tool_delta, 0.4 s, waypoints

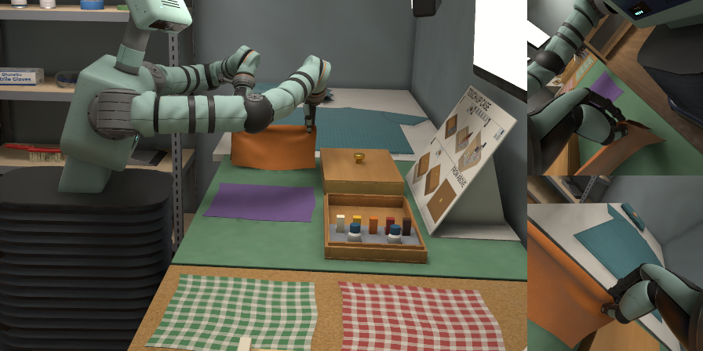R 138 438 1837, 0 100 0, 12 0 99, 0, tips 13 26 104, 19 39 104, 5 38 103. L -72 438 1842, 0 100 -1, 12 1 99, 0, tips 13 -30 104, 20 -45 104, 4 -39 105. Base. Camera 553, 0 30 95, 100 -1 0

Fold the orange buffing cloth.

R500498485500500500500t501510497i499496499m500498499 L500504485500500500500t501491497i500501500m501505497 B500500500
